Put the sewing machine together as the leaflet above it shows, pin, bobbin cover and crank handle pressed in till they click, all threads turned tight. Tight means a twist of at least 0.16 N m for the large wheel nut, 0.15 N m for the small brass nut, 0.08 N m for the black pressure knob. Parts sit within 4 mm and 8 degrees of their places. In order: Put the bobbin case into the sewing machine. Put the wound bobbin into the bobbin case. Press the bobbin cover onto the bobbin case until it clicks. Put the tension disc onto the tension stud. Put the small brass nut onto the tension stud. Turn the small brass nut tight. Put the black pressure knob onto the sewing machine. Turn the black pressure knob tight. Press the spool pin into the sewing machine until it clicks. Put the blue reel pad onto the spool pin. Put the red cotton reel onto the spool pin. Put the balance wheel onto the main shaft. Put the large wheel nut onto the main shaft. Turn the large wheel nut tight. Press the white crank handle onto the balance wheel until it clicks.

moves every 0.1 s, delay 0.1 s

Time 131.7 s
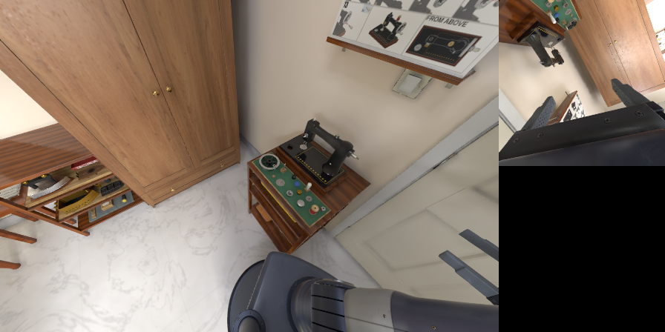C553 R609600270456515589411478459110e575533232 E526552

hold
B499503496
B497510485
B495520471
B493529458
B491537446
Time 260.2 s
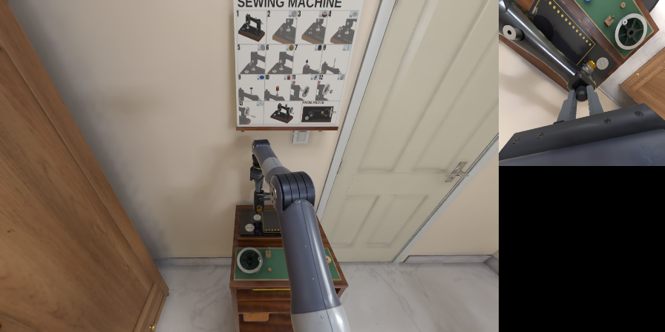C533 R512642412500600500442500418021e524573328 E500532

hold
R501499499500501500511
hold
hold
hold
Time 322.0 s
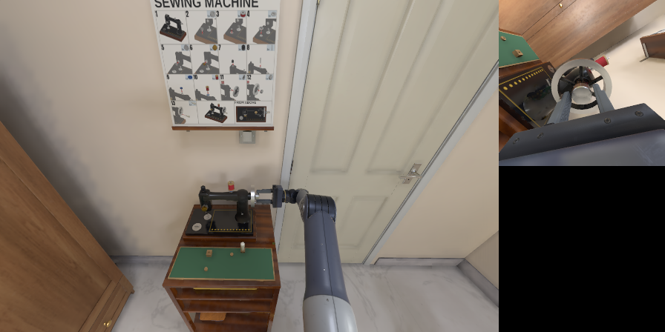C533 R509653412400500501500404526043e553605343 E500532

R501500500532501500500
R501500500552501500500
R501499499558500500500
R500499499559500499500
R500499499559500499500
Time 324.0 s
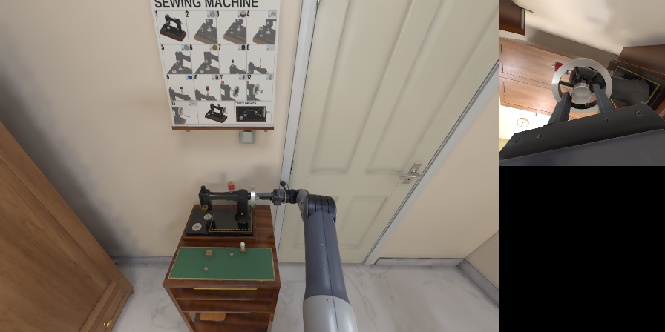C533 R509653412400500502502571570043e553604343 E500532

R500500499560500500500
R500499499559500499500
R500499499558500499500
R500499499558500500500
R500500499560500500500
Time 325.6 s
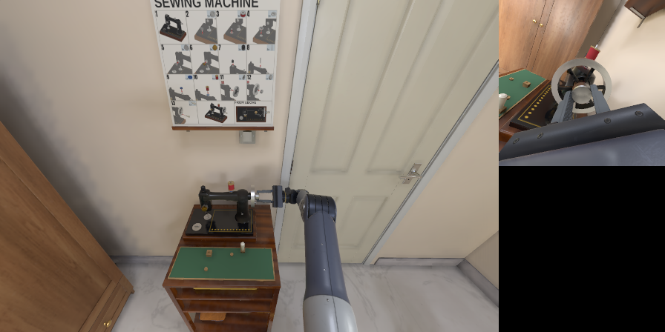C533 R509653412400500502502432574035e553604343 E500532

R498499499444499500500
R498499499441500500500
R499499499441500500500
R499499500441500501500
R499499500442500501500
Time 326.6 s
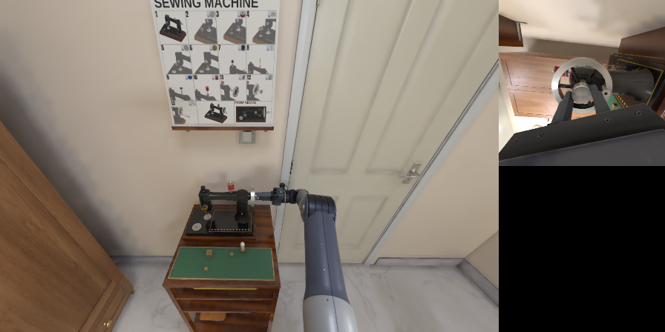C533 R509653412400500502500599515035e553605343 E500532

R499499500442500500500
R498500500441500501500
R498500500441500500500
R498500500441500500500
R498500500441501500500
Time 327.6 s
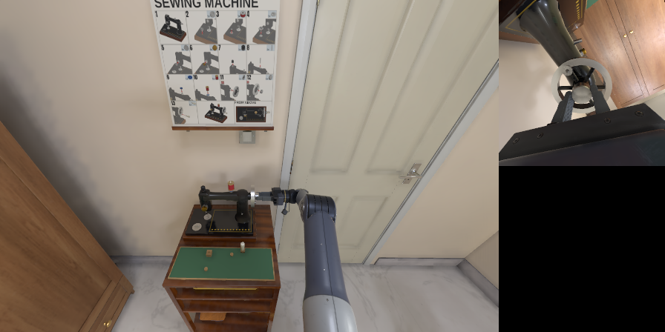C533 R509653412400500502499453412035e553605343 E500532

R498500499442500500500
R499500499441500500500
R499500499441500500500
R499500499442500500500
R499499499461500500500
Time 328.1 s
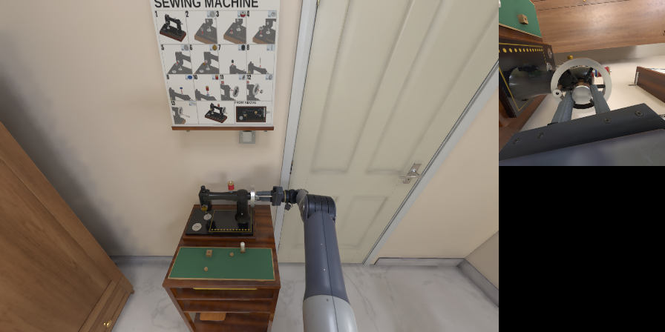C533 R508653412400500502501400502035e553605343 E500532

R499499499484500500500
hold
hold
R499499499501500500510
R499499499501500500508
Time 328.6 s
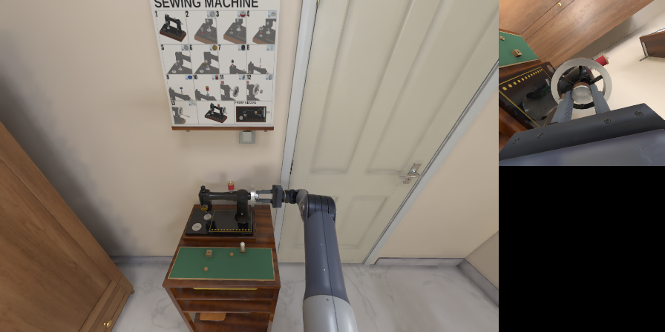C533 R508653412400500502501404527035e553605343 E500532

hold
hold
R500499499502500500500
R501499499519500499500
R501500499542500499500
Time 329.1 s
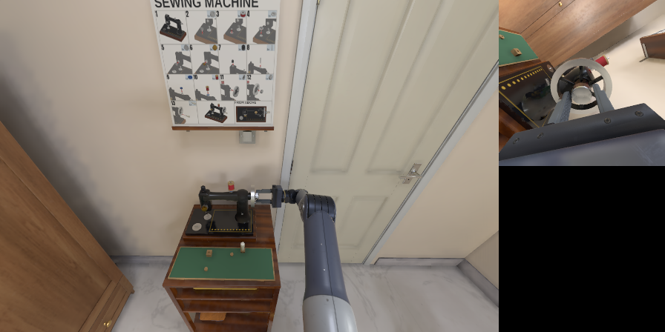C533 R508653412400500502500401516043e553604343 E500532

R502499499555500500500
R501499499557500500500
R500499499558500500500
R500499499557500499500
R500499499557500499500
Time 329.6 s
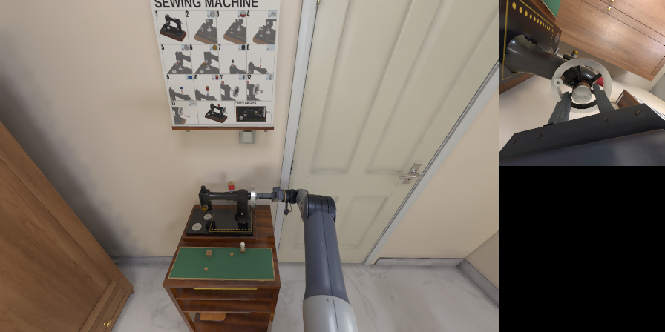C533 R509653412400500502498437422043e553604343 E500532

R500499499558500500500
R500500499557500500500
R500500499556500500500
R501499499557500500500
R501499499557500499500
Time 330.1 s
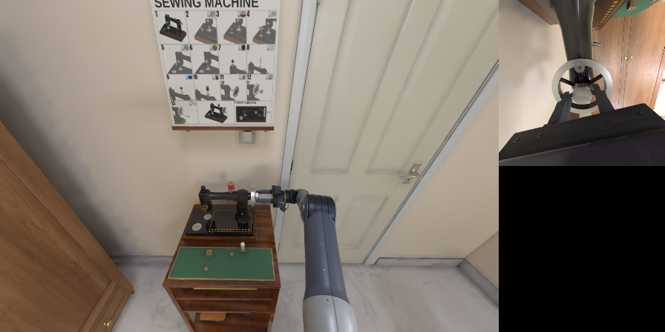C533 R509653412400500502498539408043e553605343 E500532

R500499499557500499500
R500499499557500500500
R500499499557500500500
R500499499556500499500
R500499499557500499500
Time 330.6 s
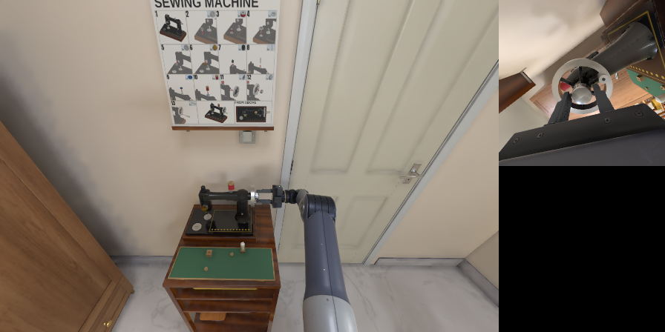C533 R509653412400500502500600490043e553605343 E500532

R500499499557500500500
R500499499557500500500
R500499499556500499500
R500499498557500499500
R500499498557500499500
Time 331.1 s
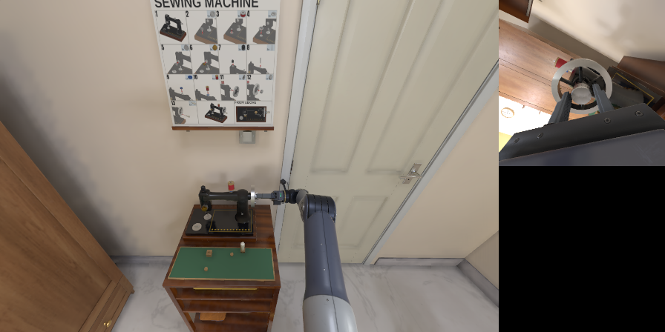C533 R508653412400500502502557582043e553604343 E500532

R501499499558500500500
R501499499555500500500
R500500499538500500500
hold
R500499499503500500500
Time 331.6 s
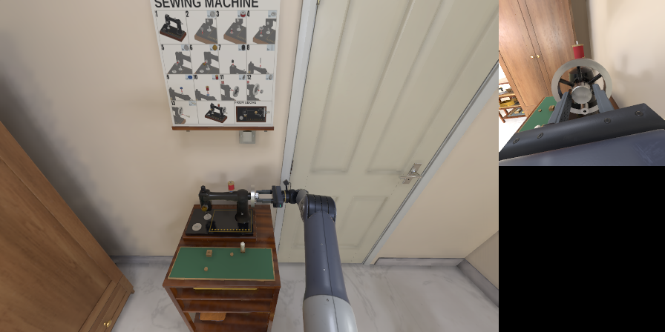C533 R508653412400500502502483599043e553605343 E500532

hold
hold
R500499499500500500489
hold
hold
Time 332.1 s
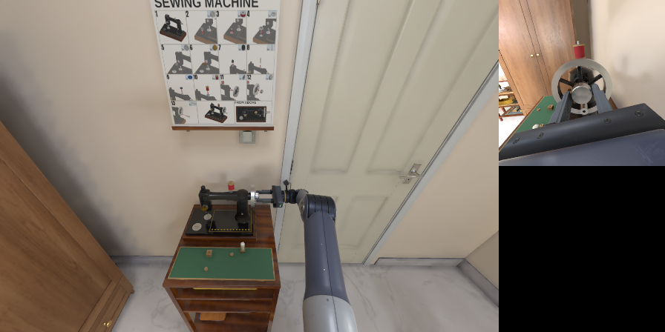C533 R508653412400500502502483598035e553605343 E500532

hold
R500499500498500500500
R500499500480500500495
R500499500458500500500
R500499500447500500500
R500499500443500500500
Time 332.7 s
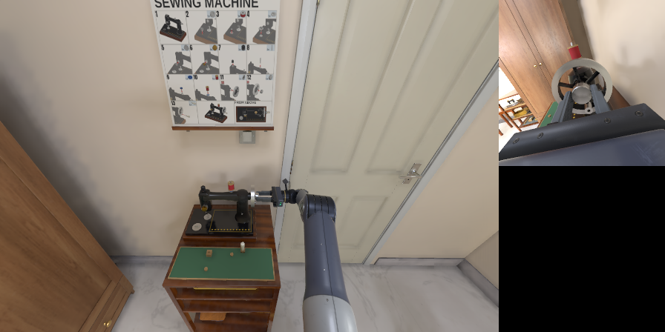C533 R508653412400500502502523597035e553605343 E500532

R500499500442500500500
R500499500442500500500
R500499500442500501500
R500499500443501501500
R500499500442501500500
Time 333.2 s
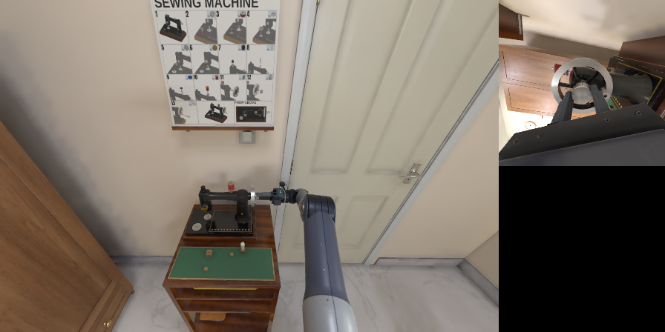C533 R508653412400500502500596527035e553605343 E500532

R500499500442500500500
R500499500442500500500
R500499500443500500500
R500499500443501500500
R500499500442501500500
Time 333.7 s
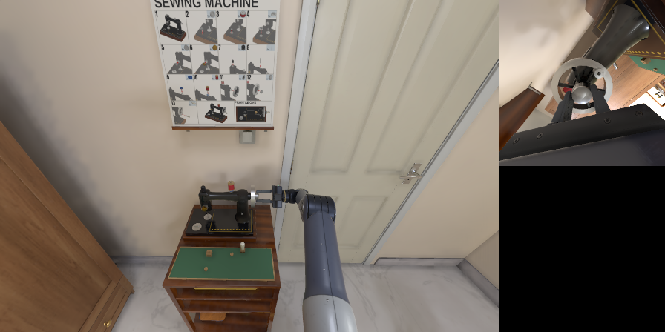C533 R508653412400500501499569428035e553605343 E500532

R500499500442500501500
R500499500442500501500
R500499500443500500500
R500499500442500500500
R500499500443500500500
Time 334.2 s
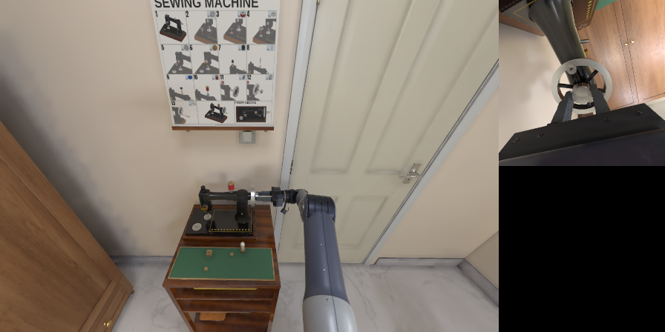C533 R508653412400500502499469405035e553605343 E500532

R500499500443500500500
R500499500442500500500
R500499500443501500500
R500499500443501500500
R500499500444500500500
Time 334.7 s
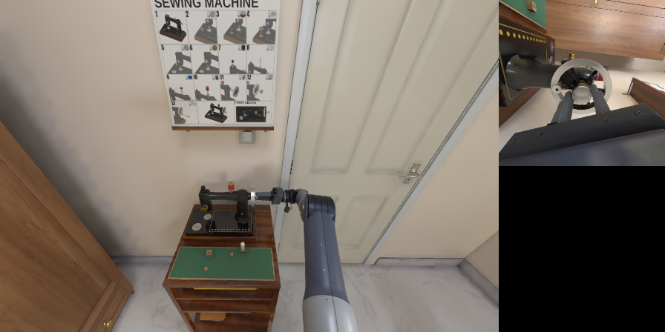C533 R508653412400500502500402482035e553605343 E500532

R500499500462500500500
R500499500484500500500
hold
R500499500499501500500
hold
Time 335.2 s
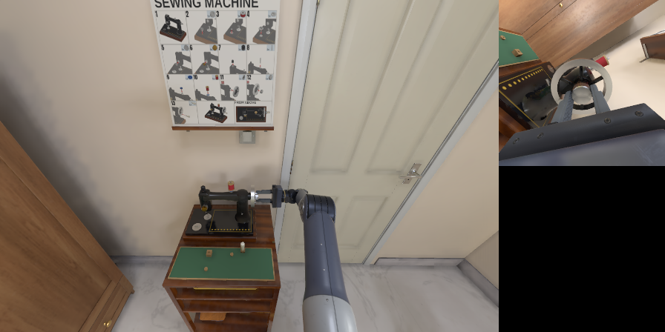C533 R508653412400500501501403526035e553605343 E500532

hold
R500499500500500500510
R500499500500500500508
hold
hold
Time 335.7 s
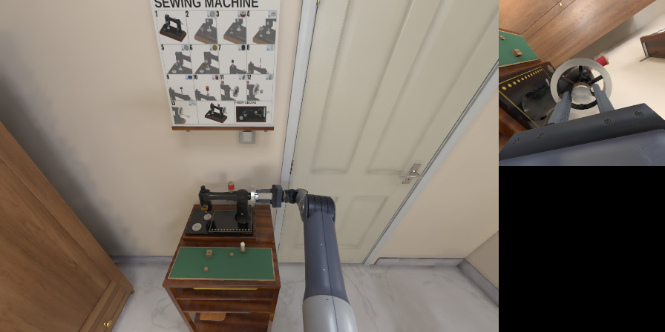C533 R508653412400500502501404526043e553605343 E500532

R501499498502500500500
R501500499520500500500
R501499499543500500500
R500499499555500500500
R500499499558501499500
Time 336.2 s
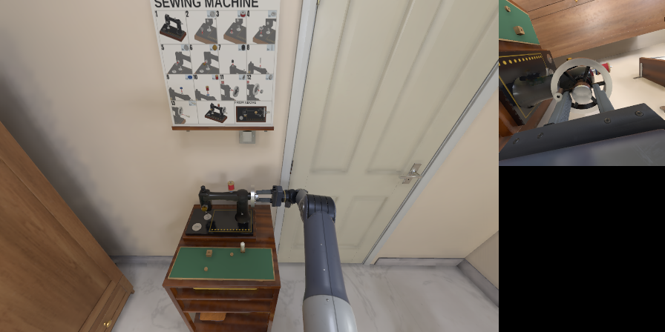C533 R508653412400500502500404474043e553605343 E500532

R500500499558501499500
R500499499559500500500
R500499499558499500500
R500499499557500499500
R500499499558500500500
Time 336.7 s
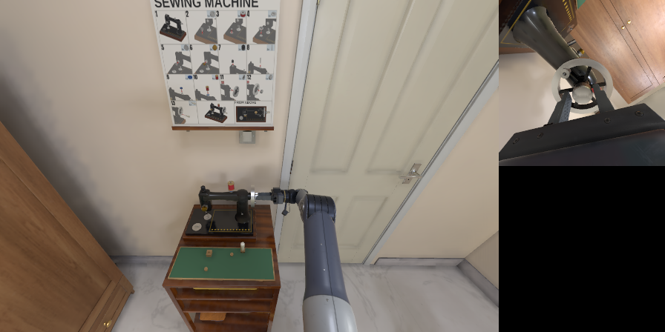C533 R508653412400500502498479402043e553604343 E500532

R501499499557500500500
R500500499558500500500
R500499498558500499500
R500499499558500499500
R501498499558500500500
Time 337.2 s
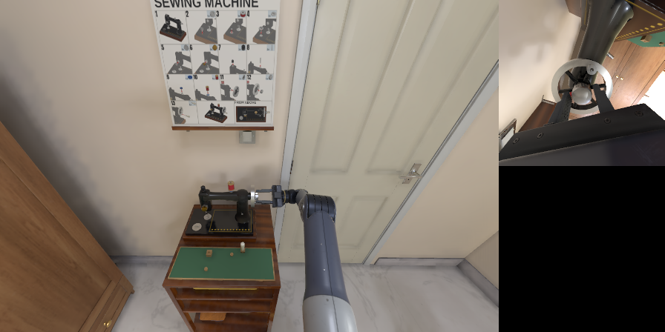C533 R508653412400500502499577436043e553604343 E500532

R500499499558500500500
R500499499559500499500
R500499499557500499500
R500499499559500500500
R500500499559500500500
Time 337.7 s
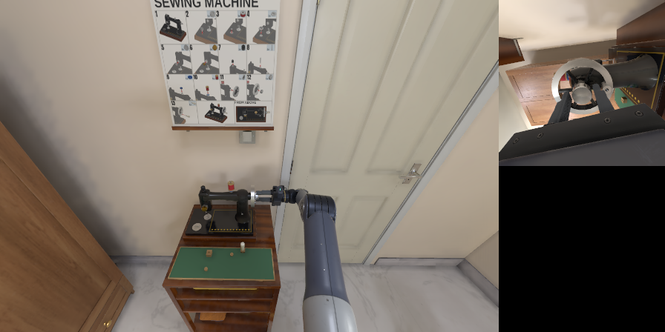C533 R508653412400500502501592538043e553605343 E500532

R500500499558500499500
R501499499558500499500
R501498499558500500500
R500499499558500500500
R500500499558500499500
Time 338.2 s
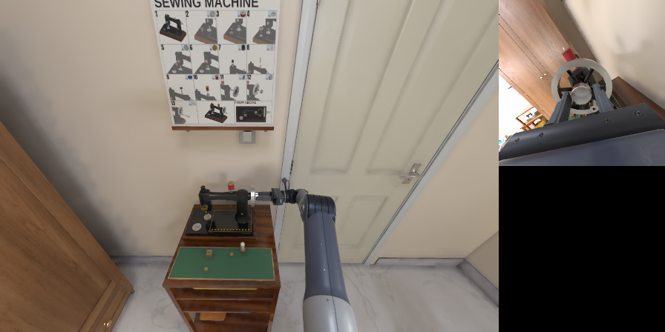C533 R508653412400499502502509600043e553605343 E500532

R500499499559500499500
R500499499556500500500
R500499499538500500500
R500499499515500500500
hold
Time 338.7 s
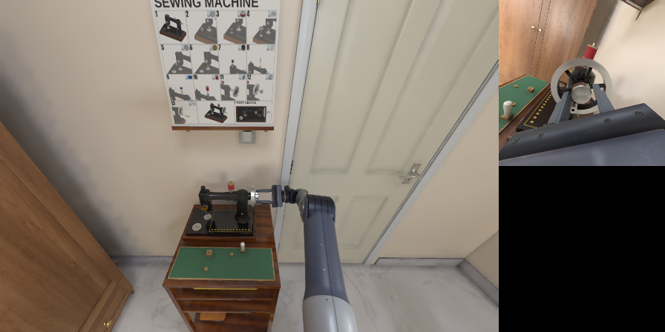C533 R508653412400500502501436577043e553605343 E500532

hold
R500499499500501500489
hold
R501499499500500500500
R501499499
R501499499498500500500
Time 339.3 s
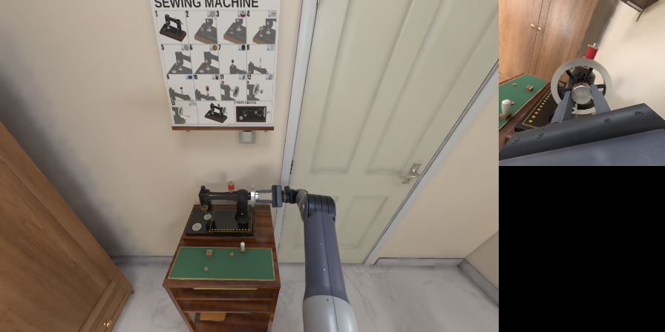C533 R508653412400500502502436577036e553604343 E500532

R500499499481500500495
R500499499459500500500
R500499499446500501500
R500499499444500501500
R500499499442500501500
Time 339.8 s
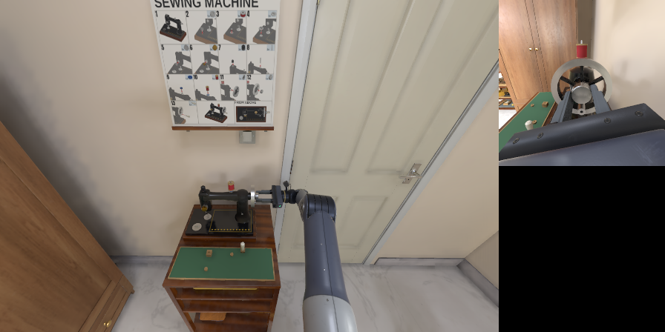C533 R508653412400500502502493600036e553604343 E500532

R500499500443500500500
R500499500444500500500
R500499500444500501500
R500499500444500501500
R500499500443500501500
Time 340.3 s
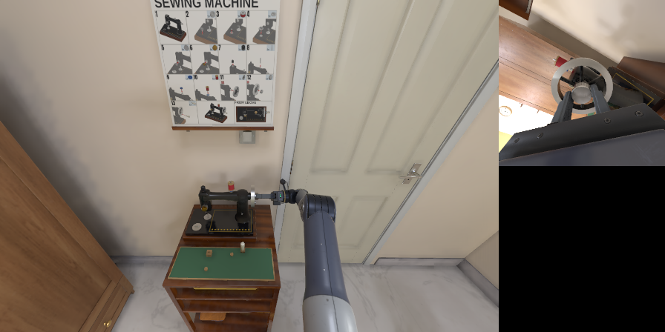C533 R508653412400500502501584554036e553604343 E500532

R500499500442500501500
R500499500442500501500
R500499500443501501500
R500500500444501500500
R500500500444500500500
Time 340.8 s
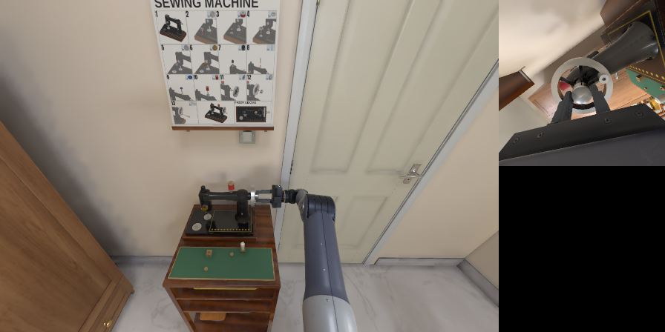C533 R508653412400500502499588452036e553604343 E500532

R500500500443500501500
R500500500442500500500
R500500500443500500500
R500500500444500500500
R500500500444500500500
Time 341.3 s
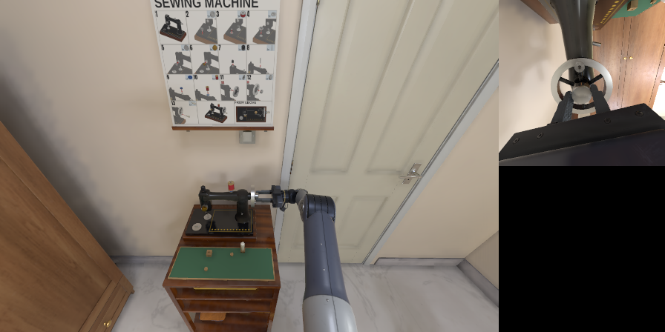C533 R508653412400500502498500400035e553605343 E500532

R500500500442500500500
R500500499442500500500
R500500499442500500506
R500500499443500500505
R500500499461500500500
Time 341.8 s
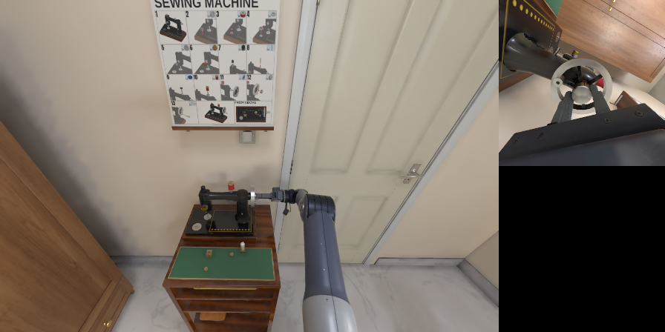C533 R508653412400500502499413452036e553605343 E500532

R500499500484501500500
hold
hold
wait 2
R501499499500500500510
R501499499500500500509
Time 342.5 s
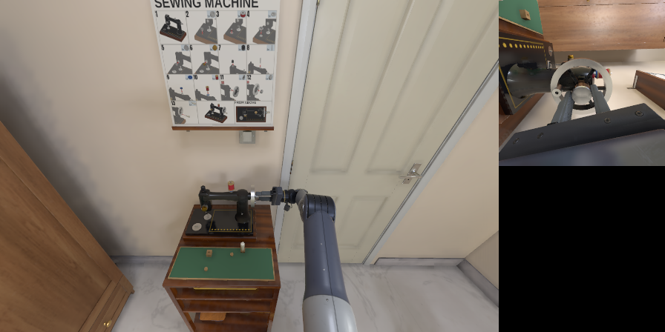C533 R508653412400500502500403474035e553604343 E500532

hold
R500499499
hold
hold
R513499498
R526500496501500499488
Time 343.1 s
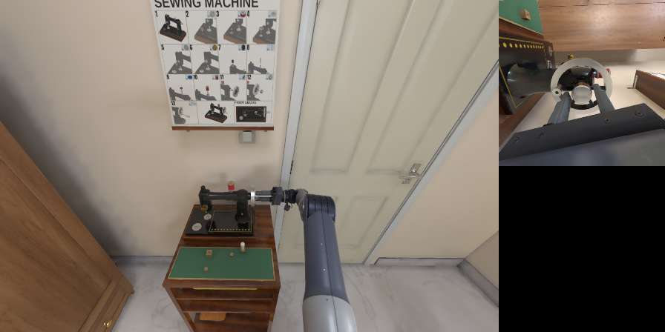C533 R509653412400500502500403474044e554605343 E500532

R524501491510500495500
R515503484520499489500
R507504478527497485500
R505505475532495482500
R504505473533492481500
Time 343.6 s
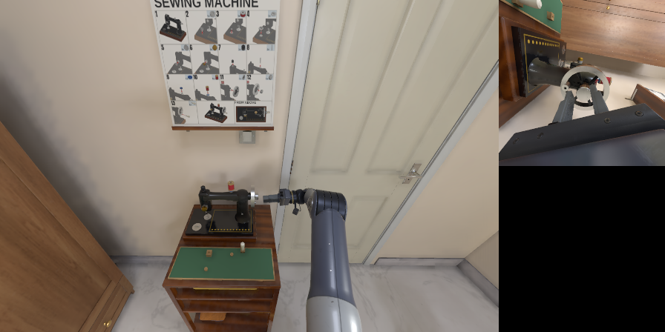C533 R518655405402517502485418445032e557591337 E500532

R505505473532490482500
R503506474531487482500
R501506475530485482500
R498507476529483482500
R496509477528481482500
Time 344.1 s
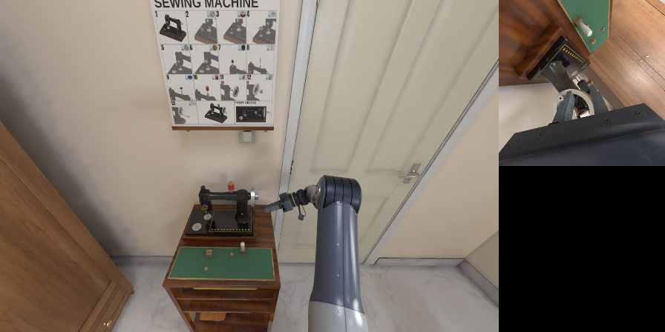C533 R519658391413549501482470406032e553572327 E500532

R493509480528479483500
R491509483528479484500
R490509485528479485500
R490509487527479485500
R489510488527478485500
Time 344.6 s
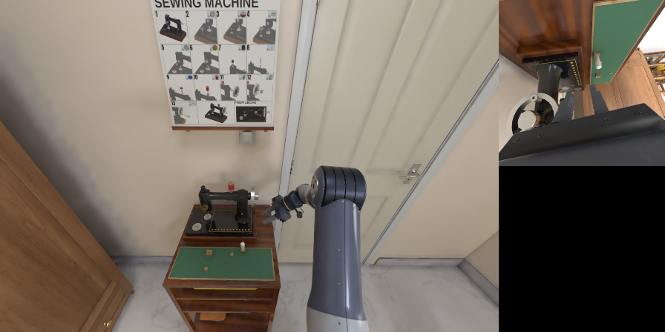C533 R514664382431573503519522404032e544561319 E500532

R487510489525477485500
R485510489524475484500
R485510490524474483500
R484511491523474483500
R483511491521473483500
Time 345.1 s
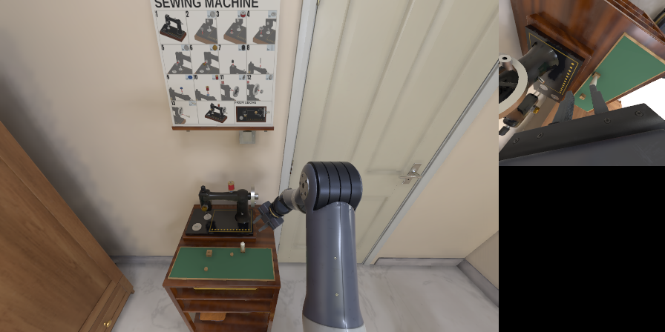C533 R507670377452587514567546442032e534555312 E500532

R482511491519472483500
R483511492518473482500
R484510492517473481500
R486508493516473481500
R489507495515474481500
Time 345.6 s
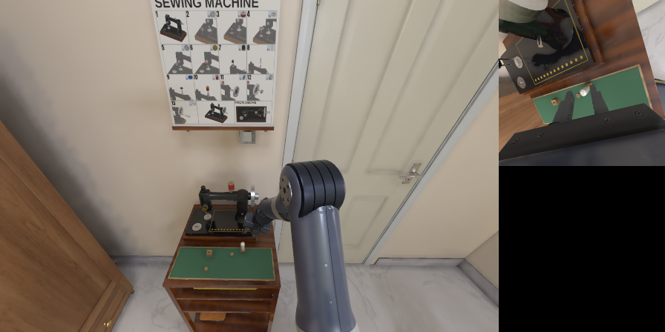C533 R497676373473593525596528500032e523553308 E500532

R492507496512478483500
R491508496509483487500
R490511495505488491500
R491514495503493495500
R494516496501497499500
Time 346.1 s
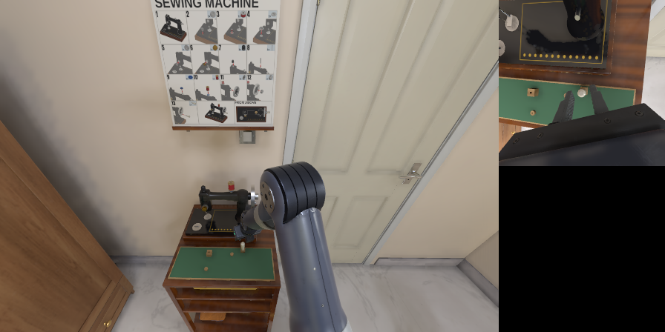C533 R492681371487593535593500536032e515555309 E500532

R498510498
hold
R501499499500500500500
hold
hold
